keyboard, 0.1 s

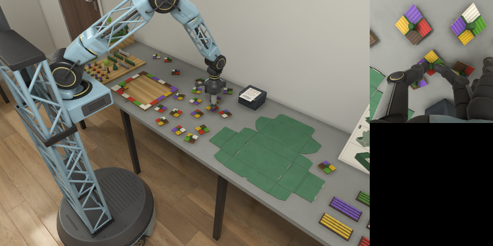R 135 960 1236, 0 100 -1, 1 1 100, 9, tips 0 -19 176, 30 121 160, 0 14 178, -30 120 161. Base. Camera 999, -2 66 75, 100 2 0

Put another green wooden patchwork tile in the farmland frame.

> a8 r11 w4 q2 x9 index 0 -2 2 ring 0 -2 2
